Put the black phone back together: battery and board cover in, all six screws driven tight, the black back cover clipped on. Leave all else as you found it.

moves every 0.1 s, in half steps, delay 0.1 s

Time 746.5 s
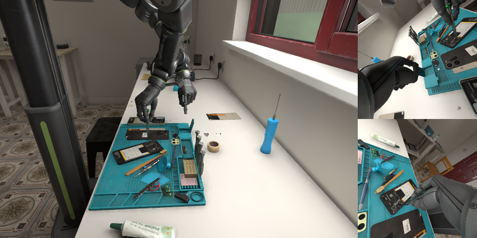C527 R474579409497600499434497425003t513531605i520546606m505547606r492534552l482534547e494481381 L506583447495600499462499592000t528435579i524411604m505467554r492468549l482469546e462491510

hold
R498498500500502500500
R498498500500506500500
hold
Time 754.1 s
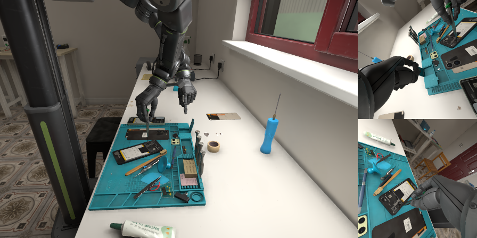C527 R474580409497600499428497430003t513531605i520546606m505547606r492534552l482534547e493481380 L506583447495600499462499592000t528435579i524411604m505467554r492468549l482469546e462491510

hold
R498500500
hold
hold
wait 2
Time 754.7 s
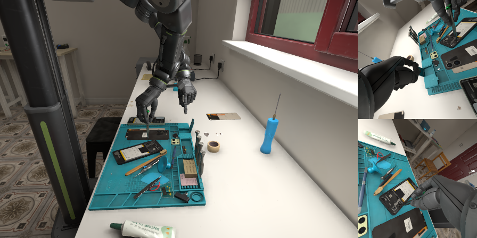C527 R474580409497600499428497430003t513531605i520546606m505547606r492534552l482534547e493482380 L506583447495600499462499592000t528435579i524411604m505467554r492468549l482469546e462491510

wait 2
R498502500
hold
R498502500500506500500
R498500500500516500500
R498500500500530500500
R498500500500544500500
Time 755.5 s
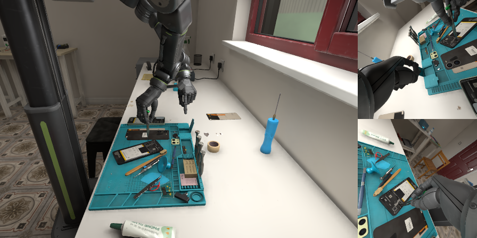C527 R474580408497600499424497436002t513531605i520546606m505547606r492534552l482534547e492482379 L506583447495600499462499592000t528435579i524411604m505467554r492468549l482469546e462491510

R498502498500556500500e489498466
R496502497500568500500
R496500497500576500500
R496500497500578500500
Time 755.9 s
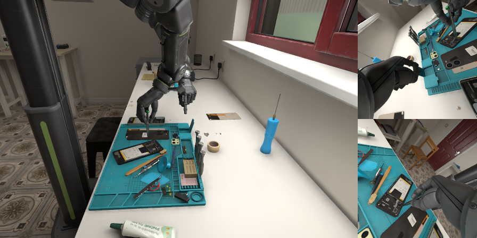C527 R474581408497600500407497465002t512531605i520546606m505547606r492534552l482534547e490481372 L505583447495600499462499592000t528435579i524411604m505467554r492468549l482469546e463491510

R496500497500578500500
R496500497500578500500
R496500499500578498500
R496500499500576498500
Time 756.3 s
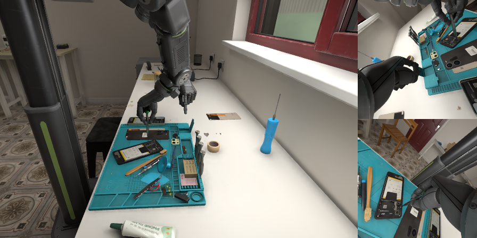C527 R473581408497600501400497507002t512531605i520546606m505547606r492534552l482534547e485481363 L506583446495600499462499592000t528435579i524411604m505467554r492468549l482469546e463491510

R494500499500576500500
R494500499500574500500
R494500499500574500500
R494500501500574500500
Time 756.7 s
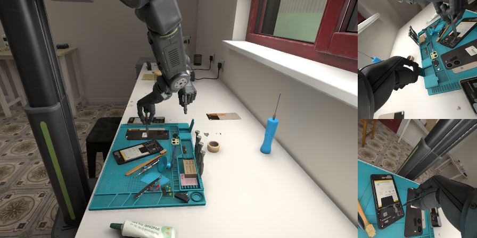C527 R473581407498600502411498546002t512531605i520546606m505547606r492534552l482534547e480480355 L505583447495600499462499592000t528435579i524411604m505467554r492468549l482469546e463491510

R494500501502574500500
R496500501502576498500
R496502501500576498500
R494502501500576500500
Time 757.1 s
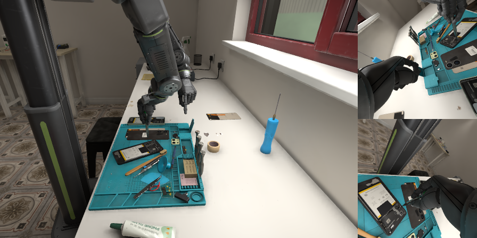C527 R472581408500600503437497578002t512531605i520546606m505547606r492534552l482534547e474479348 L505583446495600499462499592000t528435579i524411604m505467554r492468549l482469546e462491510

R494500501500576500500
R494500501500576500500
R495500503500574500500
R495500503500572498500
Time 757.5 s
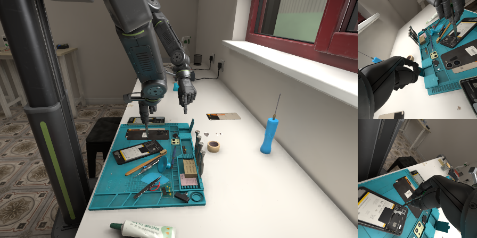C527 R472581408500600503474497596002t512531605i520546606m505547606r492534552l482534547e469477344 L505583447495600499462499592000t528435579i524411604m505467554r492468549l482469546e462491510

R495500503500564498500
R495500503500558498500
R495500503500552500500
R495500503500550500500t501505498i500498499
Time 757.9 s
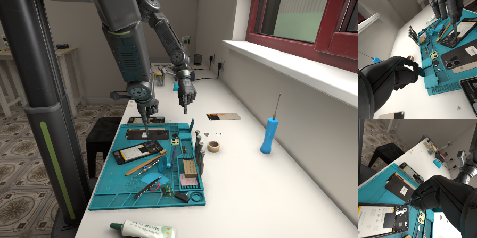C527 R471581408502600502507497600002t512531605i520546606m505547606r492534552l482534547e468476342 L505583447495600499462499592000t528435579i524411604m505467554r492468549l482469546e462491510

R495500503500548500500e485508494
R495500503500548500500
R495500503500548500500
R497500504500548500500
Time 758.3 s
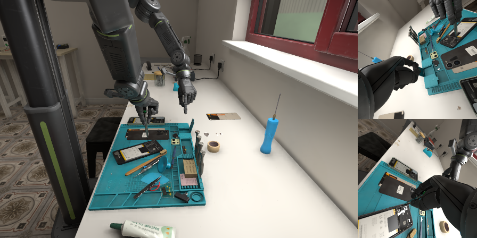C527 R471581408502600502533497594002t513531605i520546605m505546605r492534552l482534547e465478341 L505583446495600499462499592000t528435579i524411604m505467554r492468549l482469546e462491510

R497500504500550500500
R497500504500552498500
R497500504500554500500
R497500504500554500500
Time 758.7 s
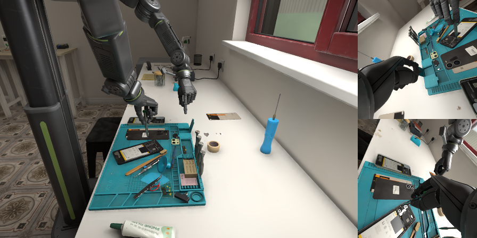C527 R471581409503600501558497581002t513531605i520546605m505546605r492534552l482534547e463480341 L505583447495600499462499592000t528435579i524411604m505467554r492468549l482469546e462491510

R497500506500556500500
R497502504498556500500e496528515
R497502504498558500500
R497500506498556498500
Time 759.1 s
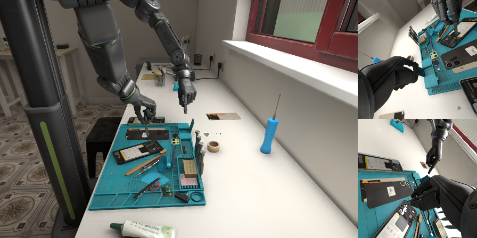C527 R471581409502600500580498560002t513531605i520546605m505546605r492534552l482534547e461484343 L505583447495600499462499592000t528435579i524411604m505467554r492468549l482469546e462491510

R499500504500556498500
R497500504500552498500
R498502502500544500500
R497502504500534500500
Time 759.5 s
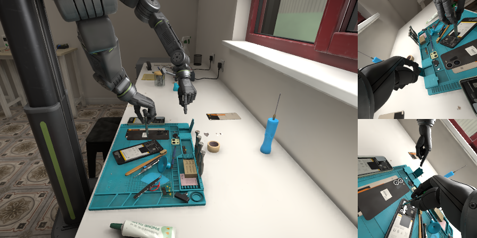C527 R471581409503600500594497534002t513531605i520546605m505546605r492534552l482534547e460489345 L505583447495600499462499592000t528435579i524411604m505467554r492468549l482469546e462491510

R497500504500522500500
R497500504
hold
hold
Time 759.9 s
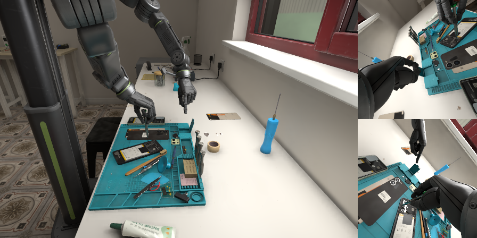C527 R471581410503600499597497524002t513531605i520546605m505546605r492534552l482534547e459491346 L505583447495600499462499592000t528435579i524411604m505467554r492468549l482469546e462491510

hold
R500498502
R500494502
R500490502
R498486502500496500500t499505499e509490497
R496488499500482500500
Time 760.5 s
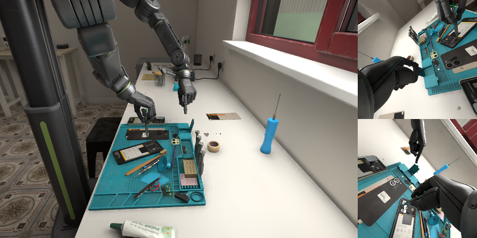C527 R471580410503600499597497525002t513531605i520546605m505547606r492534552l482534547e459490346 L505583446495600499462499592000t528435579i524411604m505467554r492468549l482469546e462491510

R496492499500464500500
R496496497500448500500
R497498495500438500500
R497500495500430500500
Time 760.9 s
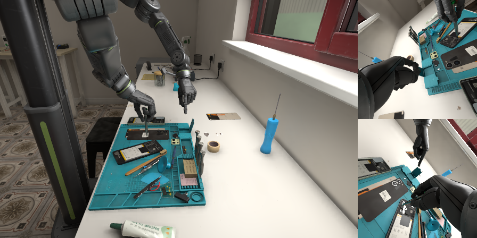C527 R471579409503600500590497543002t513531605i520546605m505547606r492534552l482534547e461486343 L505583447495600499462499592000t528435579i524411604m505467554r492468549l482469546e462491510

R497500495500422500500
R499500496502412500500e516458486
R499498496502402500500
R501498494502390502500
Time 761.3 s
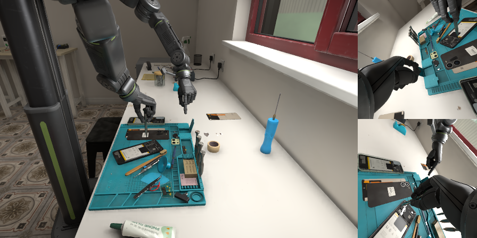C527 R471579409503600502563497577002t513531605i520546605m505547606r492534552l482534547e463479341 L505583446495600499462499592000t528435579i524411604m505467554r492468549l482469546e462491510

R501498494502380502500
R503498494500372502500
R505498495500364502500e546496530
R507498497500360502500
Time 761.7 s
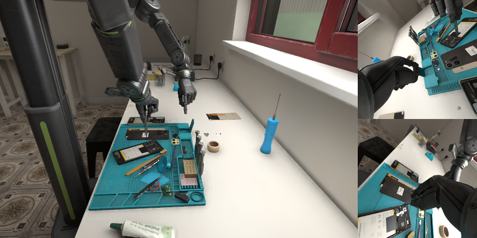C527 R471579408501600503502497600002t513531605i520546605m505547606r492534552l482534547e468475342 L505583446495600499462499592000t528435579i524411604m505467554r492468549l482469546e462491510

R507500497498356502500
R508500499498356502500
R508498501498358502500
R507498505498362502500e574516597
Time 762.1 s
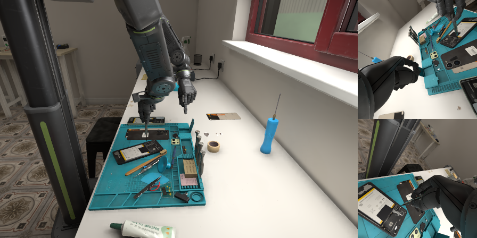C527 R472580407498600503430496572002t513531605i520546605m505547606r492534552l482534547e478478352 L506583446495600499462499592000t528435579i524411604m505467554r492468549l482469546e463491510

R507498507498368502500
R505498509498376502500
R502498511498384500500
R501498508496396499500
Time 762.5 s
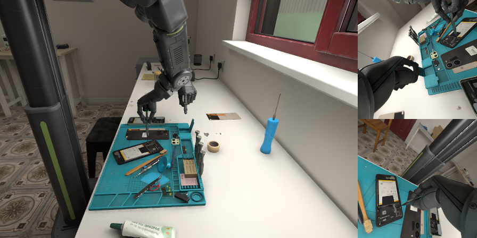C527 R473579408496600500400496508002t513531605i520546605m505547606r492534552l482534547e487480366 L506583447495600499462499592000t528435579i524411604m505467554r492468549l482469546e462491510

R499498508498406500500
R498498510498416500500
R498500510498424500500
R497500508498432498500
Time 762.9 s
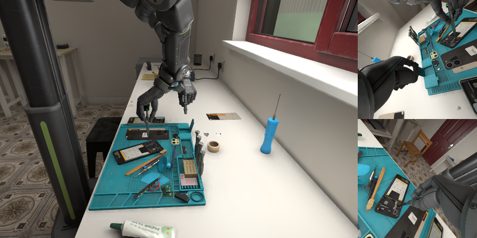C527 R474579409497600497410496457002t513531605i520546605m505547606r492534552l482534547e492481377 L506583447495600499462499592000t528435579i524411604m505467554r492468549l482469546e462491510

R495500505498440498500
R495498503500460498500
R497498504500478500500
hold
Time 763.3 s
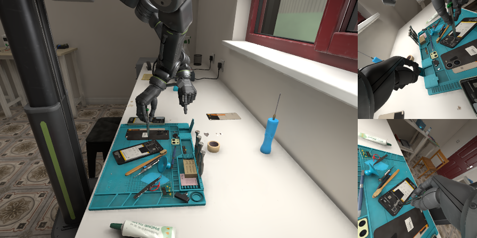C527 R473580409499600496427496432002t513531605i520546605m505547606r492534552l482534547e494481382 L506583447495600499462499592000t528435579i524411604m505467554r492468549l482469546e462491510

hold
hold
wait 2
R493498503
R491500505
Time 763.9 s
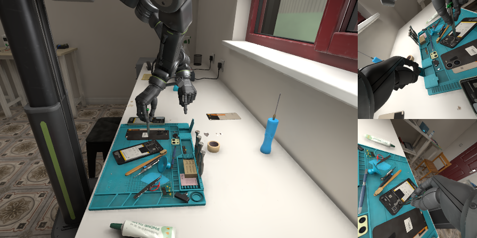C527 R473580410499600496428496430002t513531605i520546605m505547606r492534552l482534547e494481383 L506583447495600499462499592000t528435579i524411604m505467554r492468549l482469546e462491510

hold
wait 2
R498500502
R498502502
R498504500
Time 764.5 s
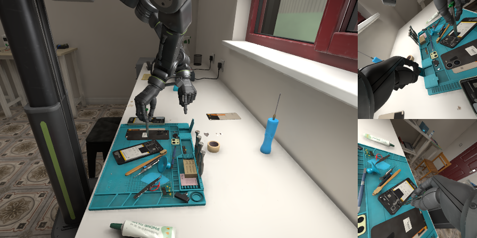C527 R473580410498600496428496430002t513531605i520546605m505547606r492534552l482534547e494482383 L506583447495600499462499592000t528435579i524411604m505467554r492468549l482469546e462491510

hold
hold
hold
hold
R498498502
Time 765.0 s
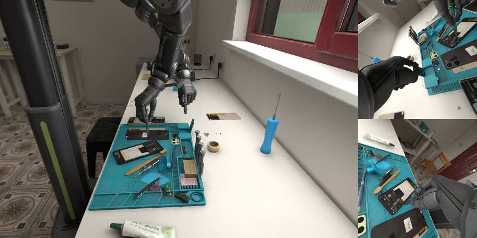C527 R473580410498600496428496430002t513531605i520546605m505547606r492534552l482534547e493482383 L506583447495600499462499592000t528435579i524411604m505467554r492468549l482469546e462491510

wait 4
R498500502
hold
R498500502500506500500
R498500500500516500500e500498498
R498500500500530500500
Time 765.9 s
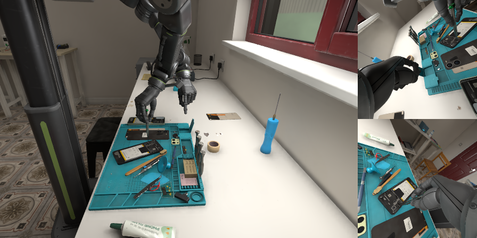C527 R473581410498600496426496432002t513531605i520546605m505547606r492534552l482534547e493482383 L506583447495600499462499592000t528435579i524411604m505467554r492468549l482469546e462491510

R500500500500542500500
R500498500500556500500
R500498500500566500500
R500498498500574500500
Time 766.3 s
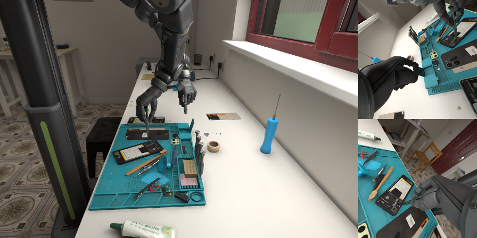C527 R473581410497600497411496455002t513531605i520546605m505547606r492534552l482534547e492482378 L506583447495600499462499592000t528435579i524411604m505467554r492468549l482469546e462491510

R500500498500578500500
R502500498500578500500
R500500498500576500500
R500498498500574500500
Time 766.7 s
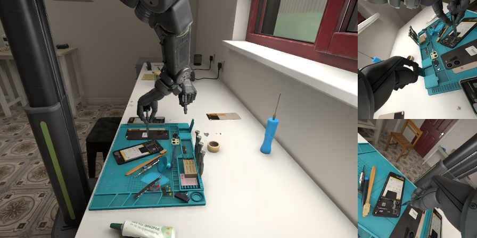C527 R473581410496600498400496496002t513531605i520546605m505547606r492534552l482534547e488481369 L506583446495600499462499592000t528435579i524411604m505467554r492468549l482469546e462491510

R501498496500574500500
R500498498500572500500
R498500498500572500500
R498500498500570500500
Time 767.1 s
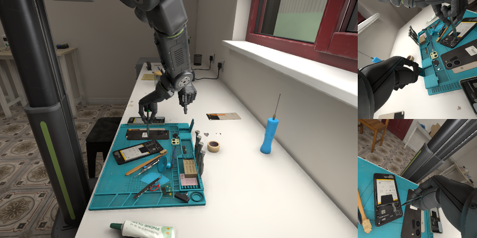C527 R474581409495600499407496536002t513531605i520546605m505547606r492534552l482534547e483481360 L506583446495600499462499592000t528435579i524411604m505467554r492468549l482469546e462491510

R498498498500570500500
R499498496500570498500
R496498497500568498500
R496500497500568498500
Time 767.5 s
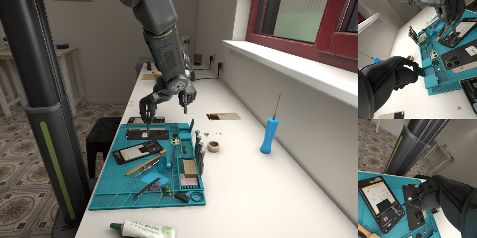C527 R474581409496600501428496569002t513531605i520546605m505547606r492534552l482534547e477480353 L506583447495600499462499592000t528435579i524411604m505467554r492468549l482469546e462491510

R496498497500566500500
R496500497500566500500
R496498497500564500500
R496500499500564500500t501505498
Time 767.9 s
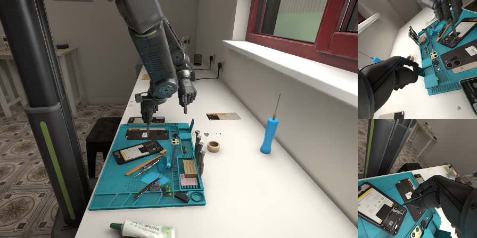C527 R474581408496600502458496591002t513531605i520546605m505547606r492534552l482534547e472478347 L505583447495600499462499592000t528435579i524411604m505467554r492468549l482469546e462491510

R496498499500562500500
R496498499500560498500
R496498499500558498500
R496498499500556498500
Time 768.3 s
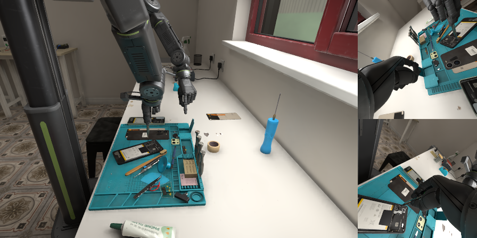C527 R473581408497600503490496599002t513531604i520546605m505547606r492534552l482534547e468477343 L505583446495600499462499592000t528435579i524411604m505467554r492468549l482469546e462491510

R496498499500554500500
R494498501500554500500
R494498501500556500500
R494498501500556498500
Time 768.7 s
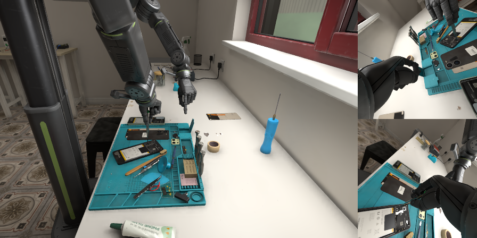C527 R473581408498600504521496598002t514531604i520546605m505547606r492534552l482534547e464477341 L506583447495600499462499592000t528435579i524411604m505467554r492468549l482469546e462491510

R494498499500556498500
R494498501500556498500
R496500501500558500500
R495500503500558500500t499505499
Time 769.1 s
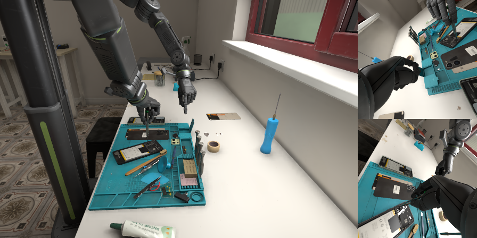C527 R472581408500600505551496586002t514531604i520546605m505547606r492534552l482534547e460479339 L505583446495600499462499592000t528435579i524411604m505467554r492468549l482469546e462491510

R496500501500558500500
R494498501500558500500
R494498501500558498500
R493498503500556498500
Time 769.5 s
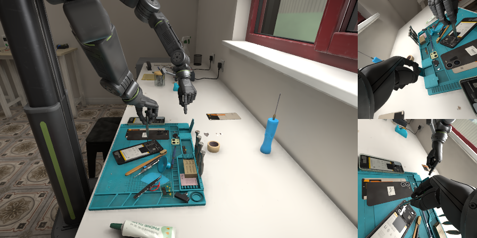C527 R472581408501600505576496565002t513531605i520546605m505547606r492534552l482534547e457483339 L506583447495600499462499592000t528435579i524411604m505467554r492468549l482469546e462491510

R495498503500556498500
R496500501498554500500
R495498503498552500500
R496500501498544500500
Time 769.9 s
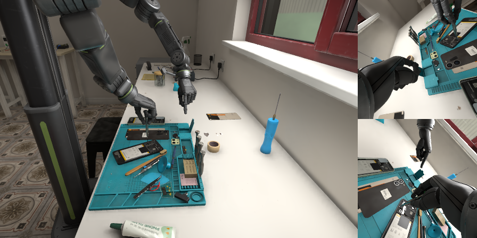C527 R472581408503600504592496539002t513531605i520546605m505547606r492534552l482534547e455487341 L505583447495600499462499592000t528435579i524411604m505467554r492468549l482469546e462491510

R496498501500534500500
R496498501500520500500
hold
hold
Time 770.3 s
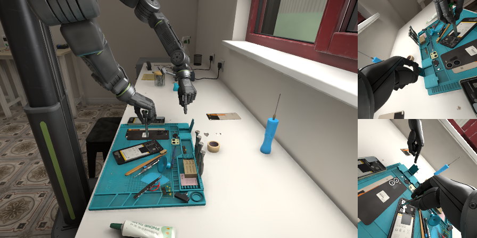C527 R472581408503600503597496525002t513531605i520546605m505547606r492534552l482534547e454490342 L505583447495600499462499592000t528435579i524411604m505467554r492468549l482469546e462491510

hold
hold
R498500502
hold
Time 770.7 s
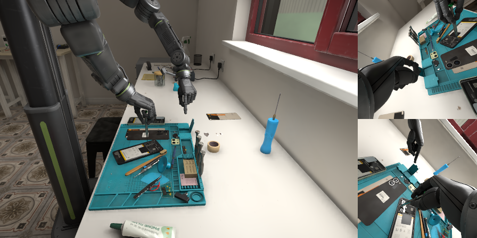C527 R472581408503600503597496525002t513531605i520546605m505547606r492534552l482534547e453490342 L505583446495600499462499592000t528435579i524411604m505467554r492468549l482469546e462491510

hold
hold
hold
hold
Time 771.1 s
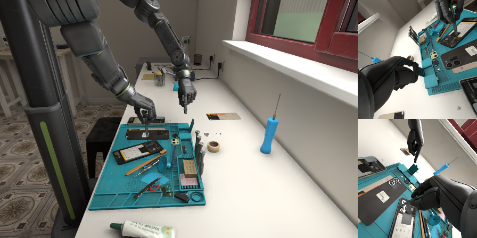C527 R472581408503600503597496525002t513531605i520546605m505547606r492534552l482534547e453490343 L505583446495600499462499592000t528435579i524411604m505467554r492468549l482469546e462491510

hold
R498494502
R498492502
R500488502
R498488502500498500500
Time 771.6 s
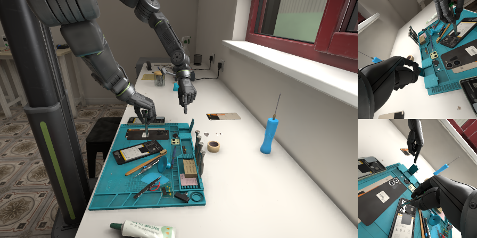C527 R472580408503600503597496525002t513531605i520546605m505547606r492534552l482534547e454490342 L505583447495600499462499592000t528435579i524411604m505467554r492468549l482469546e462491510

R498492500500482500500
R496496499500464500500
R498498498500448498500
R498498500500438498500
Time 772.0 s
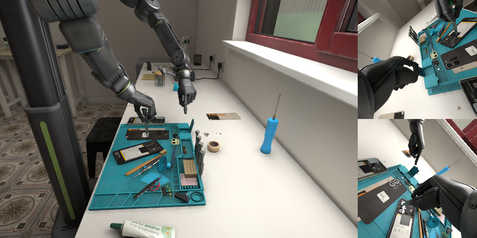C527 R472579408503600504593496536002t513531605i520546605m505547606r492534552l482534547e454487341 L505583447495600499462499592000t528435579i524411604m505467554r492468549l482469546e462491510

R500498498498430498500
R500498500498422500500
R502498500500412500500e526462492
R502498500500402500500
